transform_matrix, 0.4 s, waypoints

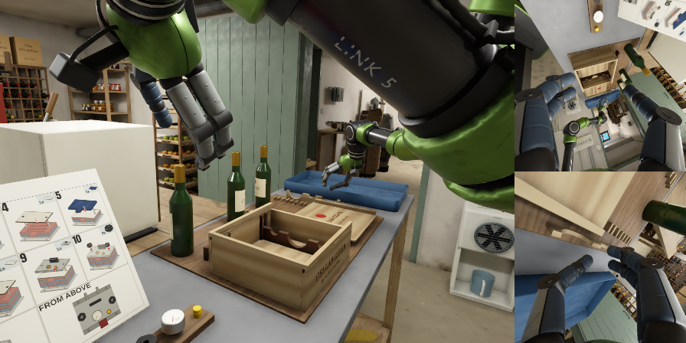R 309 -702 101, 60 -20 -78, 80 22 56, 20, tips 0 -19 146, 12 18 147, -12 18 147. L 615 115 371, -3 -60 -80, 76 -53 38, 70, tips 0 44 145, 12 -43 147, -12 -43 147. Base. Camera 509 452 408, 7 -97 -23, -100 -7 2
right matrix: -0.059 0.798 0.600 0.309 0.956 0.219 -0.197 -0.702 -0.289 0.562 -0.775 0.101; gripper: 0.020; thumb: 0.000 -0.019 0.146; index: 0.012 0.018 0.147; middle: -0.012 0.018 0.147
left matrix: 0.649 0.760 -0.028 0.615 0.596 -0.531 -0.603 0.115 -0.473 0.375 -0.797 0.371; gripper: 0.070; thumb: 0.000 0.044 0.145; index: 0.012 -0.043 0.147; middle: -0.012 -0.043 0.147
base: 0.000 0.000 0.000

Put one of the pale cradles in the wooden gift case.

right matrix: -0.581 0.588 0.563 0.372 0.658 0.746 -0.102 -0.736 -0.480 0.311 -0.820 0.090; index: 0.012 0.017 0.147; middle: -0.012 0.019 0.147
left thumb: 0.000 0.043 0.146; index: 0.012 -0.044 0.147; middle: -0.012 -0.044 0.147
